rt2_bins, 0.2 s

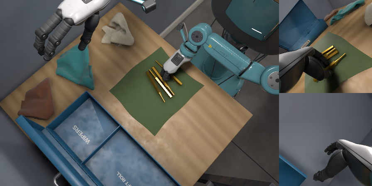R 761 -201 1338, 67 0 -74, 74 -1 67, 80, tips 15 -1 124, 21 94 125, 4 95 125. L 465 -98 869, -2 0 -100, -100 3 2, 20, tips 15 -30 124, 21 -64 125, 4 -64 125. Base. Camera 821 64 1773, -21 -20 -96, -70 72 1

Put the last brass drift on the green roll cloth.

0 128 128 128 128 128 128 41 128 128 128 128 128 128 128 128 128 128 128 134 128 128 128 194 128 128 128 128 127 128 128 127 128 128 128 128
